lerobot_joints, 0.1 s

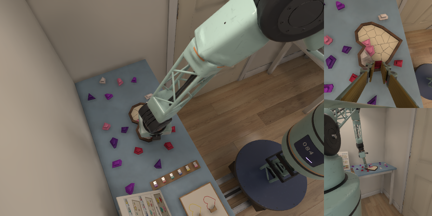R joints 24 53 104 -34 26 115, 713 -387 43, -7 -23 -97, -95 30 0, 25. Torso joints 202. Base. Camera 860 -7 986, -22 -45 -87, -90 43 1
{"j1.pos": 23.6, "j2.pos": 52.9, "j3.pos": 103.9, "j4.pos": -33.8, "j5.pos": 25.7, "j6.pos": 115.1, "grip.pos": 14, "t1.pos": 201.6, "forward.pos": 0.0, "left.pos": 0.0, "turn_left.pos": 0.0}

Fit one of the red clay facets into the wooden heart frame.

{"j1.pos": 23.6, "j2.pos": 53.0, "j3.pos": 103.8, "j4.pos": -33.9, "j5.pos": 25.7, "j6.pos": 115.2, "grip.pos": 20, "t1.pos": 201.5, "forward.pos": 0.1, "left.pos": 0.0, "turn_left.pos": 0.0}
